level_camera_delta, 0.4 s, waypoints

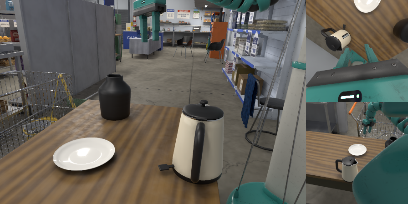R -9 40 745, 5 98 -17, -65 16 74, 46. Camera 431, 1 33 94, 100 -3 0

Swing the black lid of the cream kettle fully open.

R497569401473481506500
